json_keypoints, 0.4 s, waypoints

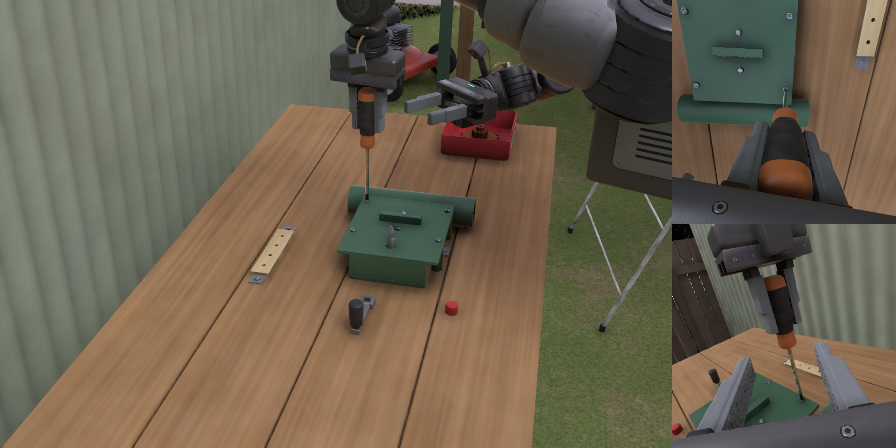R 500 -123 191, 40 91 0, 91 -40 0, 54. L 545 -19 199, 1 -5 -100, 99 14 0, 29. Base. Camera -109 1059 721, 48 -72 -49, -83 -55 -1
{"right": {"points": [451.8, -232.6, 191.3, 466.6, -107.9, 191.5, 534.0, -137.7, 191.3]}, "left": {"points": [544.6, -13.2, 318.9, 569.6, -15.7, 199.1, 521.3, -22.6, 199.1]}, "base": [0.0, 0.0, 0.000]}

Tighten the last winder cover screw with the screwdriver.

{"right": {"points": [452.3, -232.9, 191.4, 467.0, -108.2, 191.4, 534.4, -138.0, 191.1]}, "left": {"points": [548.0, -15.2, 316.7, 551.4, -26.0, 196.8, 537.0, -11.6, 196.9]}, "base": [0.1, 0.0, 0.000]}
